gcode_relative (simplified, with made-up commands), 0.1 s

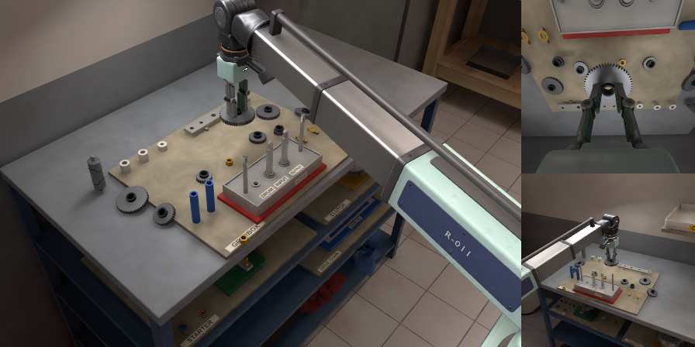R 835 -157 157, 0 0 -100, -2 100 0, 22. Base. Camera 125 540 826, 50 -55 -66, -73 -68 1

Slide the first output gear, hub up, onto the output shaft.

G91 G1 X-23.3 Y-2.5 Z8.4 A0.0 B0.0 C0.0 S12.2
